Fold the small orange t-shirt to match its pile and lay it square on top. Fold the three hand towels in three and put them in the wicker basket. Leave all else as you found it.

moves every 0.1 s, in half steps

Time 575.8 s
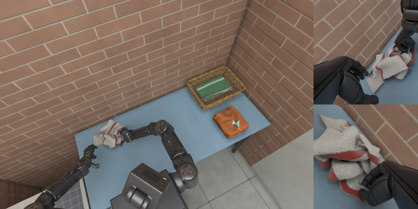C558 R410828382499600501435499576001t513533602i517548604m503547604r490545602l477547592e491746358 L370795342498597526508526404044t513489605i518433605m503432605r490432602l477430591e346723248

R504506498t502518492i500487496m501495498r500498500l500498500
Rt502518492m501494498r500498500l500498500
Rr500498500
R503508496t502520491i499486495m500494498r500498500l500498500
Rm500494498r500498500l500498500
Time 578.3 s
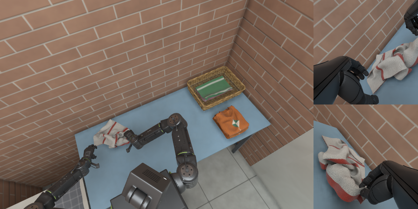C558 R423808371484597518435476572000t509535603i516545606m501545606r490539602l476540592e510739364 L371795342498597526508526404044t513489605i518433605m503432605r490432602l477430591e346723248

R555432457512496512500i499483493m503491495
R557434456509496509500t507522490m503490495
R557436456509496509500t505523489
R554440459508496507500e554472501
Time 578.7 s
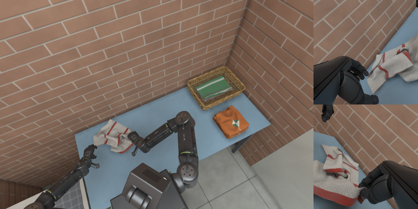C558 R431796364478595523435468569000t510534603i518544606m504545607r490539602l476540592e521736365 L371795342498597526508526404044t513489605i518433605m503432605r490432602l477430591e346722248

R548446462508496507500e549472501
R540458468506496504500m500489495
R530468475504498503500
R519482484503498501500
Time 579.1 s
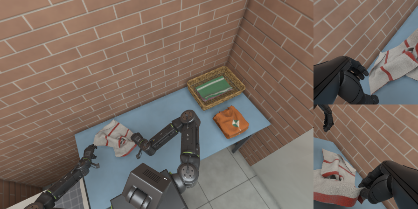C558 R438788359475593526435464566000t510534603i518544606m504545607r490539602l476540592e528732365 L371795342498597526508526404044t513489605i518433605m503432605r490432602l477430591e346723248

hold
hold
hold
hold
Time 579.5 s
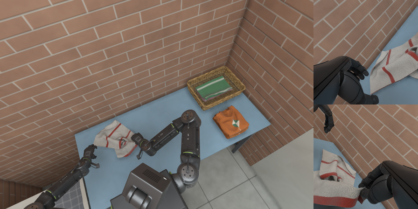C558 R438788359475593526434463566000t510534603i518544606m504545607r490539602l476540592e529732365 L371795342498597526508526404044t513489605i518433605m503432605r490432602l477430591e346723248

hold
hold
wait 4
R503492496 L510504489500506500500
R503482496497500499500 L519508480498512501500e499506485
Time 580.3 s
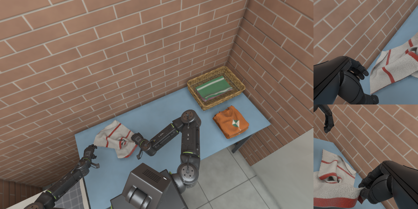C558 R438788359475593526434463566000t510534603i518544606m504545607r490539602l476540592e529732365 L371795342498597526508526404044t513489605i518433605m503432605r490432602l477430591e346723248

R504468494496500497500 L533512467496522502500e498506477
R502460490496500497500 L543516455494528501500e499506474
R501454488496500495500 L549520448494534501500e500502476
R502450490496500495500 L552520447494536501500e499500474
